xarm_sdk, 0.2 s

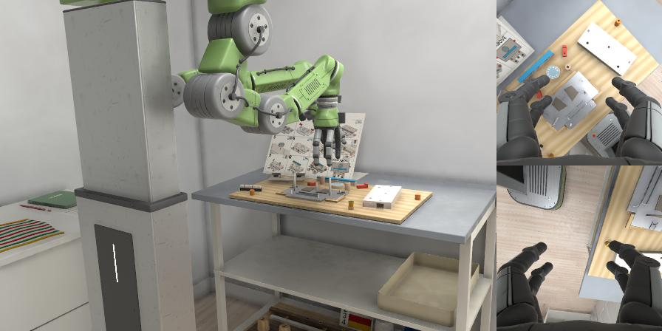R 442 -226 202, 0 0 -100, 97 25 0, 94, tips 18 -57 147, 18 53 147, -18 53 147, -18 -53 147. L 674 -122 212, 30 -28 -91, -68 -73 0, 94, tips 18 57 147, 18 -53 147, -18 -53 147, -18 53 147. Base. Camera -805 -892 485, 77 60 -21, 60 -80 -5
right.set_servo_cartesian([441.9, -226.1, 202.3, -179.8, -0.1, 104.3])
right.set_gripper_position(635)
right.move_thumb(18.4, -56.9, 147.0)
right.move_index(18.4, 53.3, 147.0)
right.move_middle(-18.4, 53.3, 147.0)
right.move_ring(-18.4, -53.4, 147.0)
left.set_servo_cartesian([674.5, -122.2, 211.5, 179.9, -24.0, -42.9])
left.set_gripper_position(634)
left.move_thumb(18.4, 57.0, 147.0)
left.move_index(18.4, -53.2, 146.9)
left.move_middle(-18.4, -53.2, 146.9)
left.move_ring(-18.4, 53.2, 146.9)
base.move(0.0, 0.0, 0.0)

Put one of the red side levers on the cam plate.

right.set_gripper_position(536)
right.move_thumb(18.4, -50.4, 147.0)
right.move_index(18.4, 42.4, 147.0)
right.move_middle(-18.4, 42.4, 147.0)
right.move_ring(-18.4, -42.4, 147.0)
left.set_servo_cartesian([675.1, -122.7, 211.9, 179.9, -24.0, -42.9])
left.set_gripper_position(535)
left.move_thumb(18.4, 50.4, 147.0)
left.move_index(18.4, -42.2, 146.9)
left.move_middle(-18.4, -42.2, 146.9)
left.move_ring(-18.4, 42.3, 146.9)
